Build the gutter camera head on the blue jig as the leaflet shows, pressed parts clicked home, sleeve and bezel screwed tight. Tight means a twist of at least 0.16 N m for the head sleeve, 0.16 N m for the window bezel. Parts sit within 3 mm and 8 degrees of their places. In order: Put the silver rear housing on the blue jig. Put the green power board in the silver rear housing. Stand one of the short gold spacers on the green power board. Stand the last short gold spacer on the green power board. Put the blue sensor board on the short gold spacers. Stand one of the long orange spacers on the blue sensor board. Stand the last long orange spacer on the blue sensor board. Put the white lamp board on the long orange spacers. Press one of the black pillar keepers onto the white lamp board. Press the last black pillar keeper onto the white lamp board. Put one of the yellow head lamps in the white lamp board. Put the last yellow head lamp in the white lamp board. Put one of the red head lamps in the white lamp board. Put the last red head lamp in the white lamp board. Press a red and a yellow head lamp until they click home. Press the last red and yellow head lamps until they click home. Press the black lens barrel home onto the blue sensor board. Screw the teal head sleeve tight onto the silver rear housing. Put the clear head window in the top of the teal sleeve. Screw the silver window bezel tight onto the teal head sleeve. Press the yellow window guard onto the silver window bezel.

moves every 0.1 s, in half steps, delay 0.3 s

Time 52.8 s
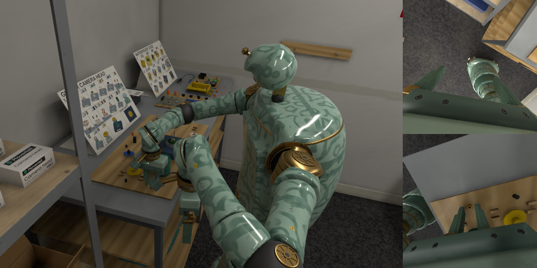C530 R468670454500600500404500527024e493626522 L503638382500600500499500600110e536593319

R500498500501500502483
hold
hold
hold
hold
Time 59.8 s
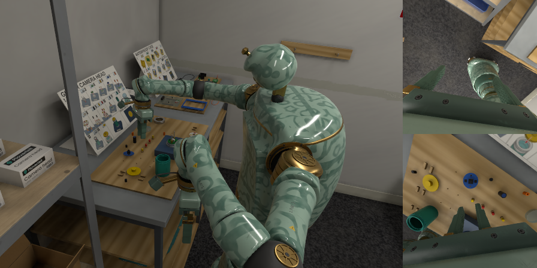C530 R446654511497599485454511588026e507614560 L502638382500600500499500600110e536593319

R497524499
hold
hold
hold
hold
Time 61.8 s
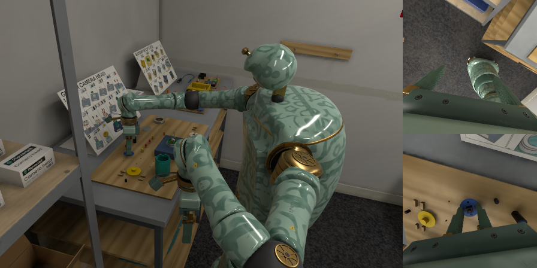C530 R435670506498598482476517596029e501622548 L503638382500600500499500600110e536593319

hold
hold
R501500502500500500496
R501500502500500500504
hold
hold
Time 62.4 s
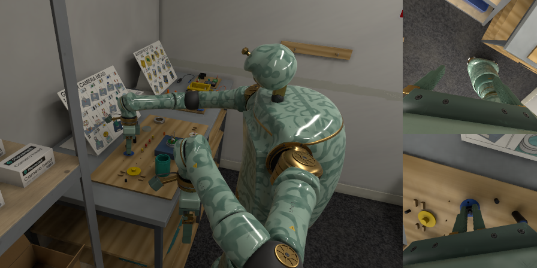C530 R435670506498598482476517596013e501622548 L503638382500600500499500600110e536593319

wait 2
R500484500
R504468500501496502500
R527450507504484502500
R551438517505468504500
R574436524507452505500
R589442527510442506500
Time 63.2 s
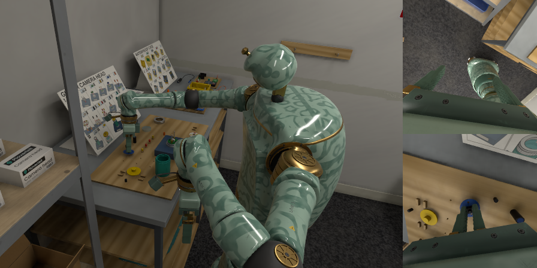C530 R436667506498598482475517595013e501621549 L502638382500600500499500600110e536593319

R597446527512436505500
R599446528513434502500
R598446529512436500500
R598450529512436500500
R592468528511438498500
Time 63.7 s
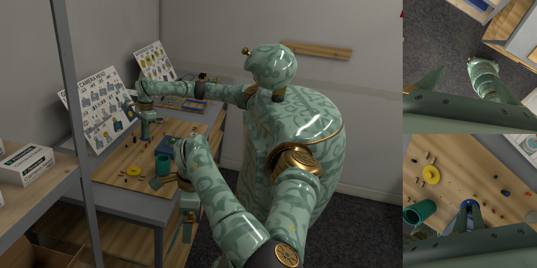C530 R455652512498599489436507577013e510614564 L503638382500600500499500600110e536593319

R583492524511446498500
R553516516506466499500e530512520
R523530508502484499500e515524505
R505524501501496497500
hold
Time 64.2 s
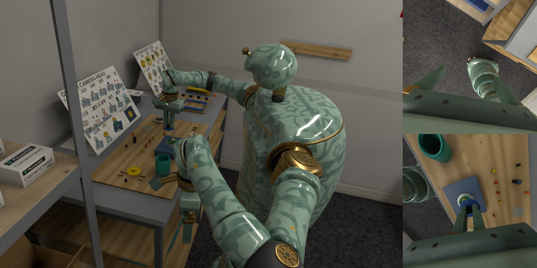C530 R479643519499600499405499532013e522607575 L503638382500600500499500600110e536593319

hold
hold
R501500502
hold
hold
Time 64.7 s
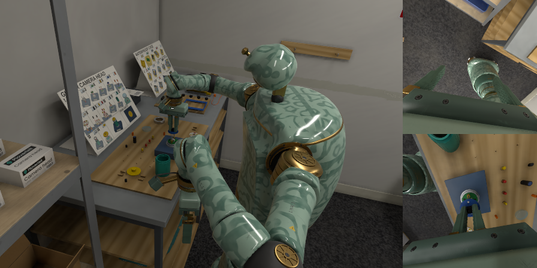C530 R482647519500600500403500526013e524610576 L503638382500600500499500600110e536593319

hold
R500500500
R499504498
R501508497
R502510499
R500510500498498501500
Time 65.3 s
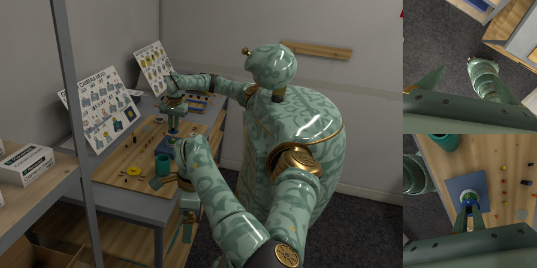C530 R482647520500600500403500526013e524610576 L503638382500600500499500600110e536593319

R500510500
R500510500
R500510500
R500510500
R500510500
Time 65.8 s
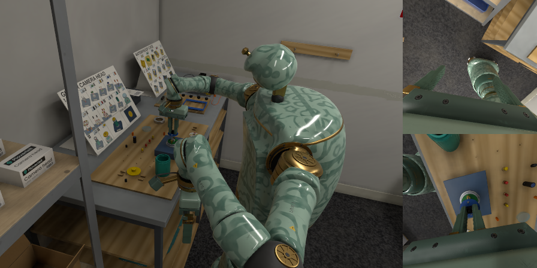C530 R482650519500600499403500525013e524612576 L503638382500600500499500600110e536593319

R500510500
R501512502
R503512501
R500510500
R500510500
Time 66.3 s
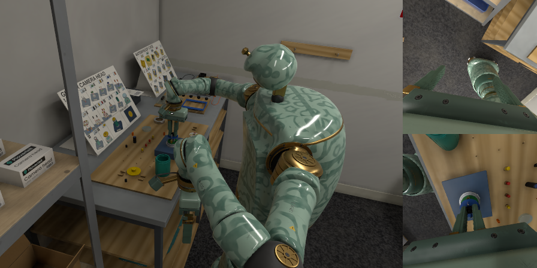C530 R482653519500600499403500525013e525613576 L503638382500600500499500600110e536593319

R500510500
R500508500
hold
R500500500501500502510
R501500502501500502509
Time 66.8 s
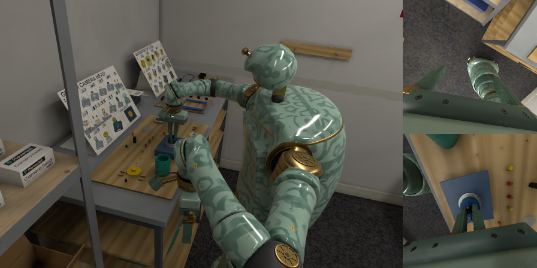C530 R482656519500600499403500525013e525615576 L503638382500600500499500600110e536593319

hold
R502500499
hold
hold
hold
R500484500
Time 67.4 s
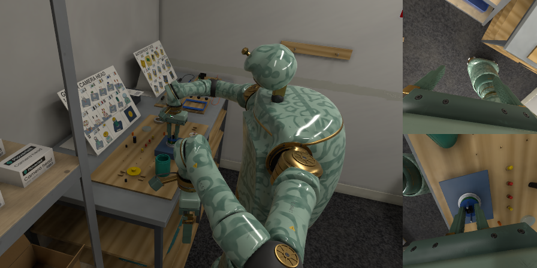C530 R482656519499600500403499525022e526615576 L503638382500600500499500600110e536593319

R498466501
R491442505
R479428512
R448452530499502498500
R420492546
R406520554e475526477
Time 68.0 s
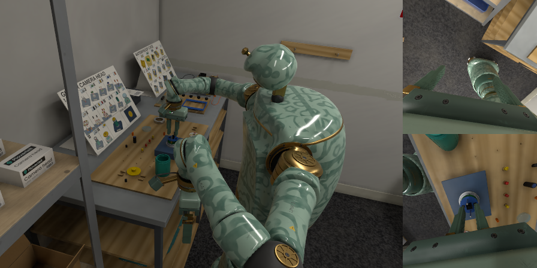C530 R481650520499600500403499525022e524611576 L503638382500600500499500600110e536593319

R405528555e469534470
R404530553503502501500
R404530553
R405530555
R406534554
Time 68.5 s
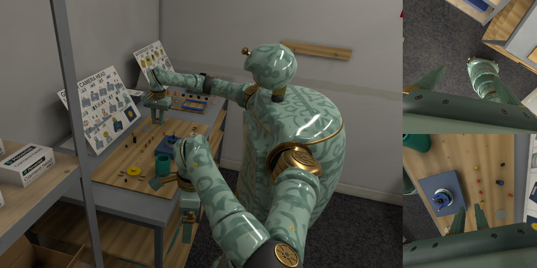C530 R461647531501600499403501526022e518612571 L502638382500600500499500600110e536593319

R419548547502502503500
R436560537
R463560524
R485550511501500502500
R498528504
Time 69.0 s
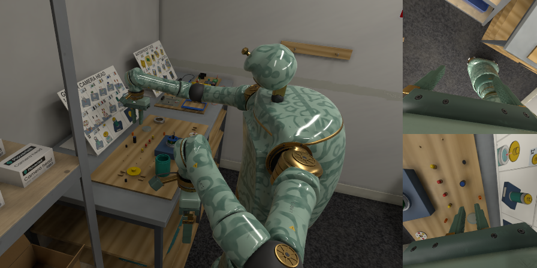C530 R437656545501600499404501527022e506617557 L502638382500600500499500600110e536593319

hold
hold
hold
hold
hold
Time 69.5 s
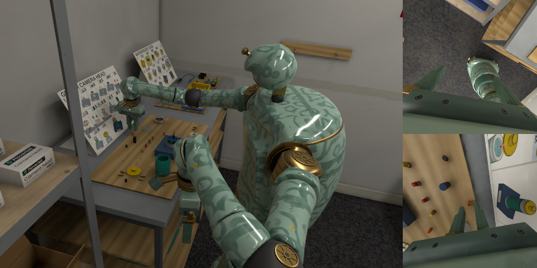C530 R431666548500600500404501528022e503621552 L503638382500600500499500600110e536593319

hold
R502500499
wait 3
R500508500
R500516500
R501520497
R501520497
R502514499
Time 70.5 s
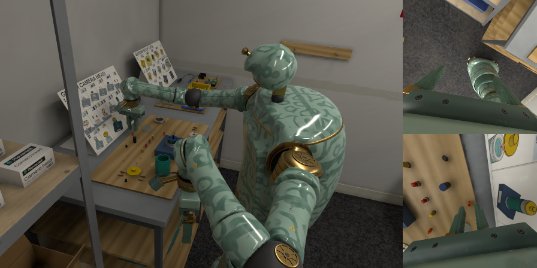C530 R431666548500600500404500528022e503621552 L503638382500600500499500600110e536593319

hold
hold
R500498500500500500484
hold
hold
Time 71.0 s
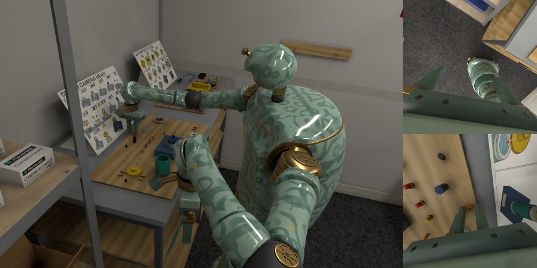C530 R432671547500600500404500528022e504623552 L502638382500600500499500600110e536593319

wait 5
R502498499
hold
hold
R500488500
R505474497
R525462488
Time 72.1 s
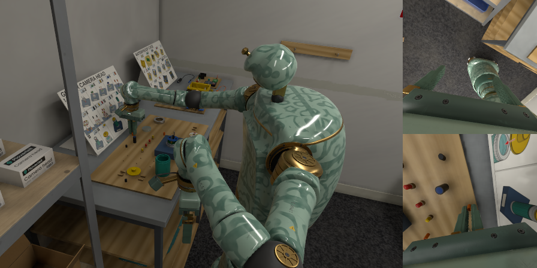C530 R431671547500600500404500528009e503623552 L503638382500600500499500600110e536593319

R551456477
R573454470
R584454465500500500500
R587456463
R587456463
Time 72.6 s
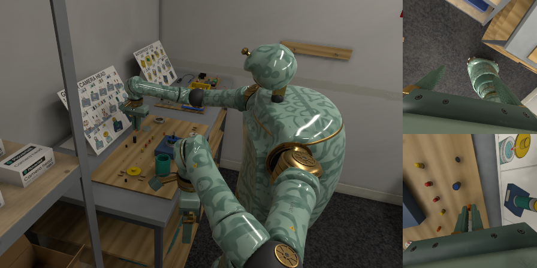C530 R439662544500600500404500528009e507622557 L502638382500600500499500600110e536593319

R589456462
R588454461
R588454461
R586456462
R583466464
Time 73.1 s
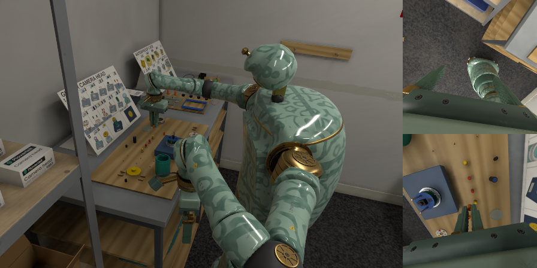C530 R461651534499600501404499527009e519616572 L503638382500600500499500600110e536593319

R576480468
R550504478
R520522491e508516502
R505520497
hold
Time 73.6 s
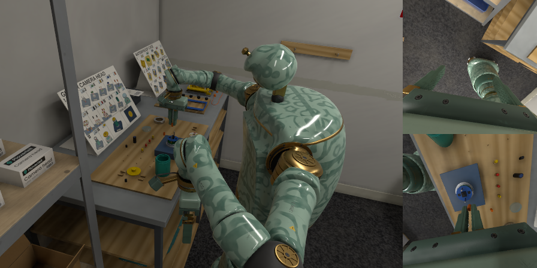C530 R482643525499600501404499527009e527607578 L503638382500600500499500600110e536593319

hold
hold
hold
hold
hold
R500500500
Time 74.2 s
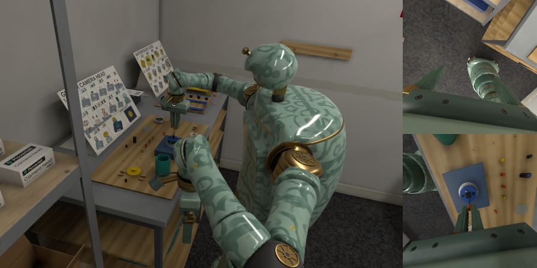C530 R483646524500600500404500528009e528609579 L503638382500600500499500600110e536593319

R500504500
R502508499
R502510499
R500510500
R500508500
R501508502
R503510501
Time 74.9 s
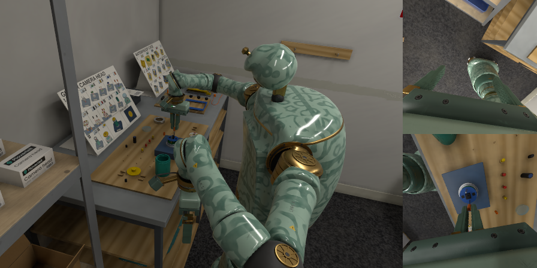C530 R483647524500600500404500528009e528610578 L503638382500600500499500600110e536593319

R502510499
R500510500
R500510500
R501510502
R500510500
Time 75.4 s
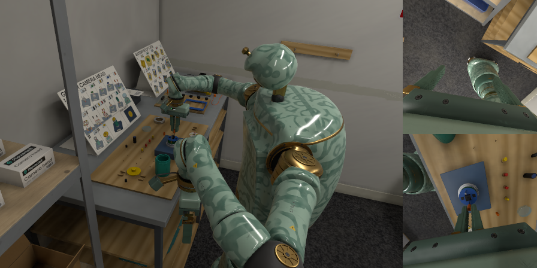C530 R483650524500600500404500528009e528612578 L503638382500600500499500600110e536593319

R500510500
R502510499
R503508501
R501506502
hold
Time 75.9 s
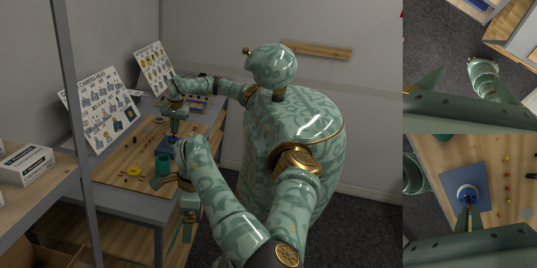C530 R483653524500600500404500528009e529613578 L503638382500600500499500600110e536593319

R500500500500500500509
hold
hold
hold
hold
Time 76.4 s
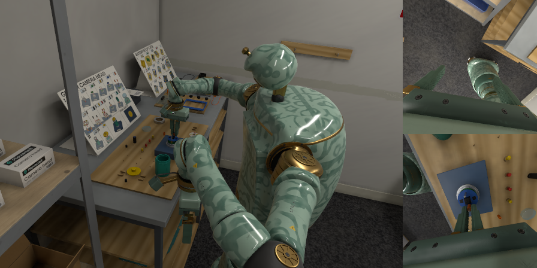C530 R483654524500600500404500528010e529614578 L503638382500600500499500600110e536593319

hold
R502488499
R501472502
R495452512
R486446524500500500503
R474480547
R465528567
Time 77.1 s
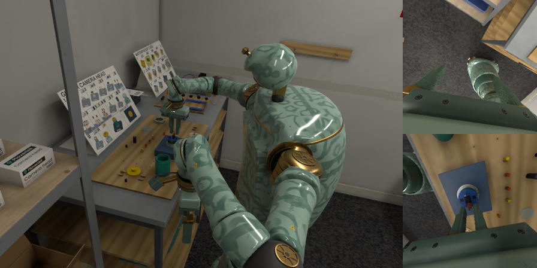C530 R483652524500600500404500527018e529612579 L503638382500600500499500600110e536593319

R459554577
R459558577500500500503
R463558572e514532501
R467556563
R478548543
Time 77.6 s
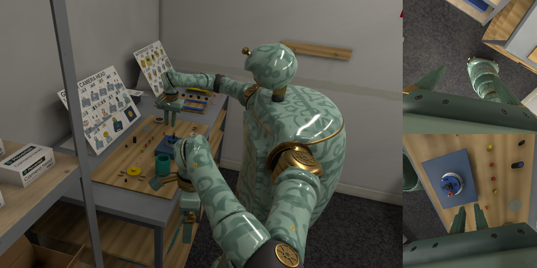C530 R476651538500600500404501527021e532612580 L503638382500600500499500600110e536593319

R489538520
R497522506
R500506500
hold
hold
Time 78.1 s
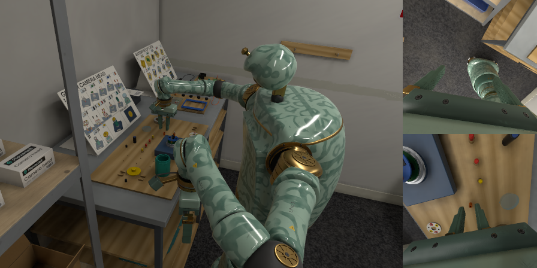C530 R468665551501600499404501527024e534618580 L503638382500600500499500600110e536593319

hold
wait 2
R500508500
R500516500
R502522499
R502522499
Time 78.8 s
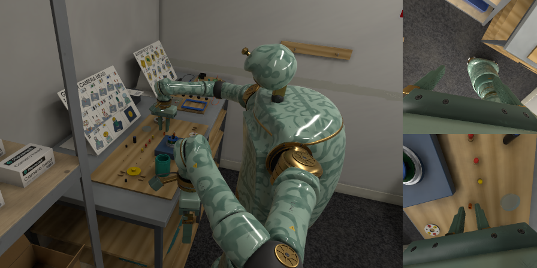C530 R468666551500600500404500528024e534619580 L503638382500600500499500600110e536593319

R502514499
R500504500
hold
hold
R502498499500500500483
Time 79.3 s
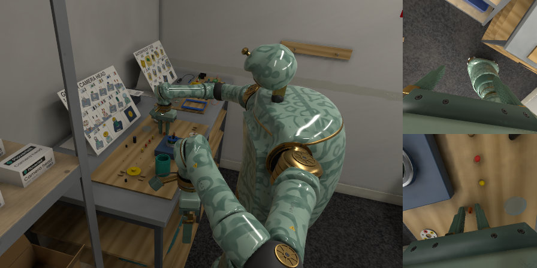C530 R468671551500600500404500527024e535621580 L503638382500600500499500600110e536593319

hold
hold
R501500502
hold
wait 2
R500488500
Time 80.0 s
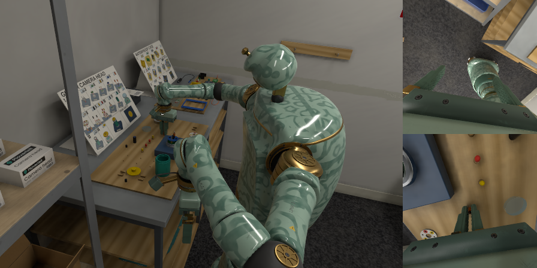C530 R468671551500600500404500527008e535621580 L503638382500600500499500600110e536593319

R501472497
R502448492
R506430483
R512424465
R519428445
R526440425
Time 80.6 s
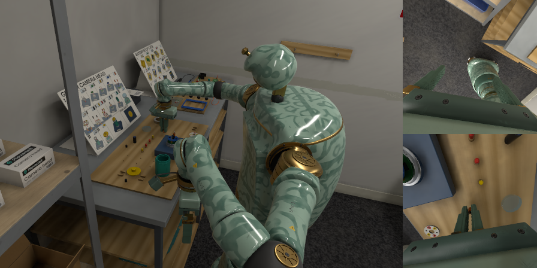C530 R468665550500600500404500527008e534618580 L503638382500600500499500600110e536593319

R529452414
R531460410
R531464410
R529476414
R525490423
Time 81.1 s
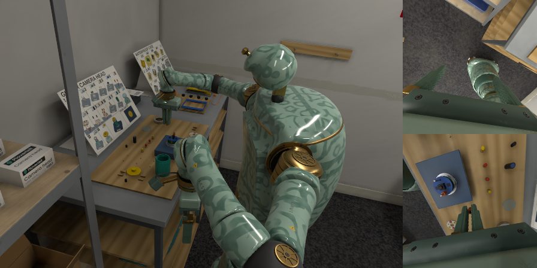C530 R474648535500600500404500527008e529611579 L503638382500600500499500600110e536593319

R518510451
R509522479
R504518495e501520497
hold
hold
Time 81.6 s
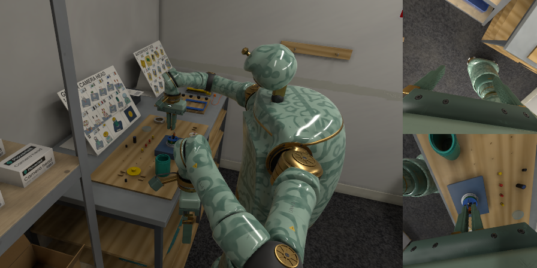C530 R480643515500600500404500528008e519608573 L503638382500600500499500600110e536593319

R500500500
hold
hold
hold
hold
hold
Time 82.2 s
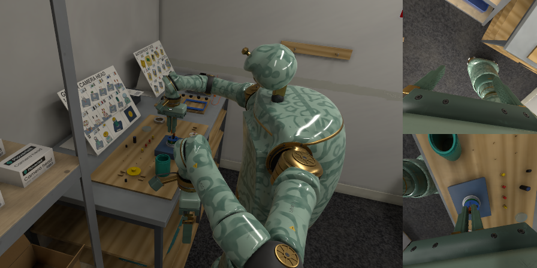C530 R481646515500600500404500527008e519610573 L503638382500600500499500600110e536593319

R502504499501500502500
R502508499
R502508499
R500508500
R500510500
R500510500
R502510499
R502510499
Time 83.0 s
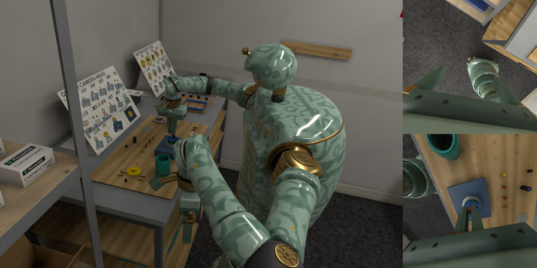C530 R481648514500600500404500527008e520612573 L503638382500600500499500600110e536593319

R500510500
R501510502
R501510502
R502508499
R502508499
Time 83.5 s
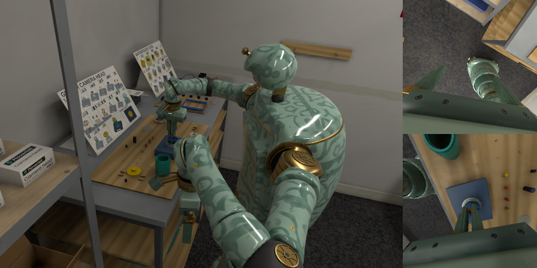C530 R481651514500600500404500527008e520613573 L503638382500600500499500600110e536593319

R500510500
R500510500
R502508499
hold
R501500502500500500509
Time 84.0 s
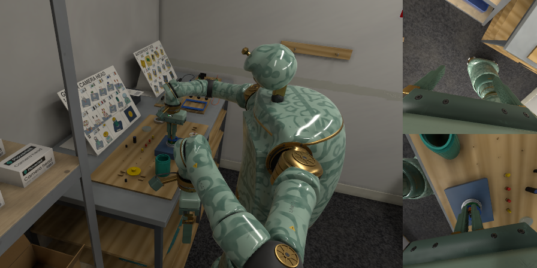C530 R481654514500600500404500527008e521615573 L503638382500600500499500600110e536593319

hold
hold
hold
hold
hold
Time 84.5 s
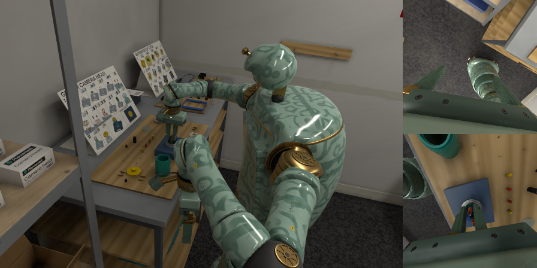C530 R481655514500600500404500528017e521616573 L503638382500600500499500600110e536593319

R500486500
R501472502500500500503
R506450506
R513440518500500500508
R527462547
R541498571500500500509
R550524582
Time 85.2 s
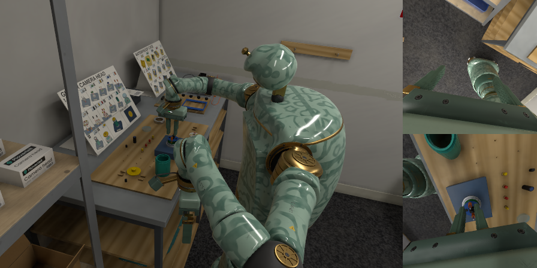C530 R481647515500600500404500527029e520612573 L502638382500600500499500600110e536593319

R551532584500500500509
R549534585
R548534583501500497509
R550536582
R546538580500500500504
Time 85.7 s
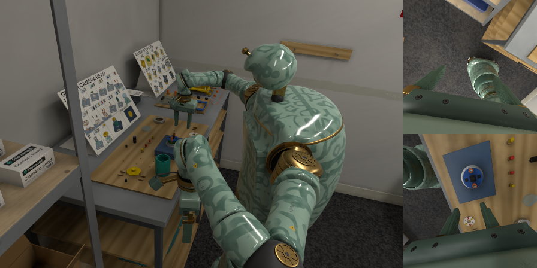C530 R492649535499600500404499527047e540607585 L503638382500600500499500600110e536593319

R539550568
R528560548
R515554526
R506540510
R503520501
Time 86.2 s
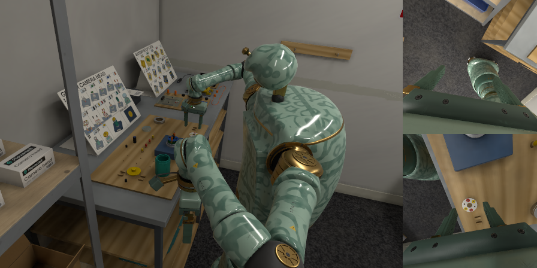C530 R504661555500600500404500528060e565594589 L503638382500600500499500600110e536593319

R502506499
hold
hold
hold
hold
hold
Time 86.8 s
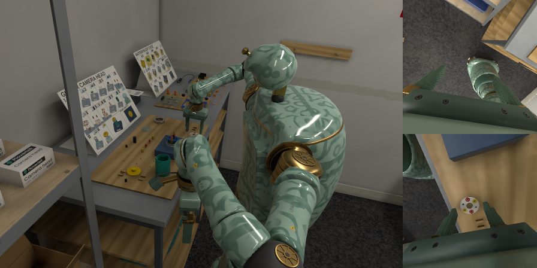C530 R505669557500600500404500527060e567593589 L503638382500600500499500600110e536593319

R501506497
R501512497
R502516499
R500516500
R500512500
R500504500502500499500
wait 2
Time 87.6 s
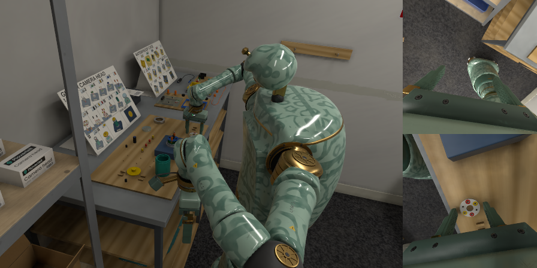C530 R505672556500600500404500527060e566594589 L503638382500600500499500600110e536593319

hold
R502500499500500500479
hold
hold
hold
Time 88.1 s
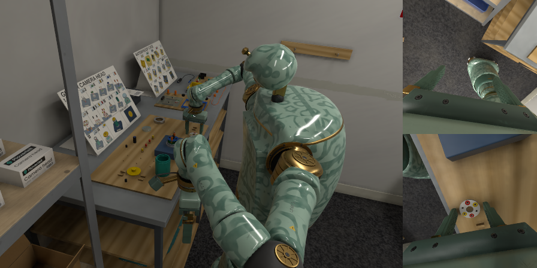C530 R505672556500600500404500527060e565594589 L503638382500600500499500600110e536593319

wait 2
R500486500500500500504
R499468498500502500500
R492444486500512500500
R483428471500524500500
R468428449500542500500
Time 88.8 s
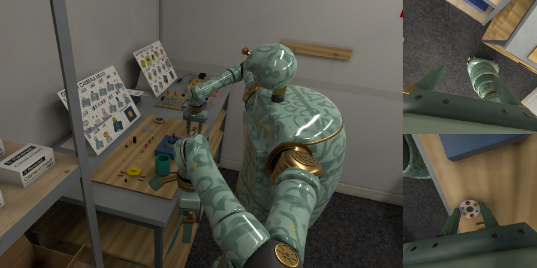C530 R505671556500600500404500528046e566594589 L503638382500600500499500600110e536593319

R456438431498558501500
R449446419498566501500
R447448415500568500500
R447448415500568500500
R448452417500566500500
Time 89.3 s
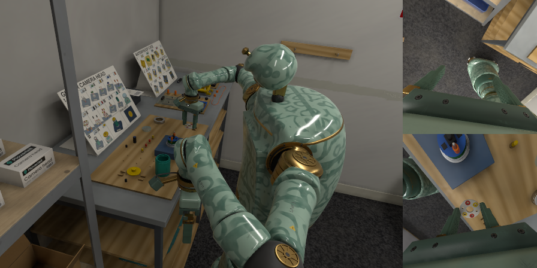C530 R498654544500600500419500559046e558599589 L503638382500600500499500600110e536593319

R452470421500562500500
R460494431500556500500
R476518458499536503500
R491532484499516503500
R501524497
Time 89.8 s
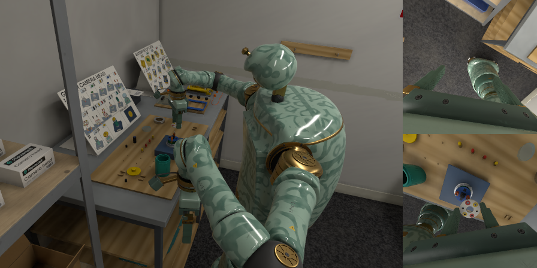C530 R484643523501600501466500594046e529608579 L503638382500600500499500600110e536593319

hold
hold
hold
R501500502
hold
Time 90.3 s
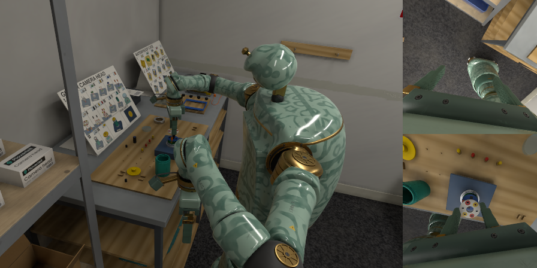C530 R482648519500600500478500597046e524610576 L503638382500600500499500600110e536593319

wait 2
R500500500
R500504500499500498500
R500506500
R500508500499500498500
R502508499
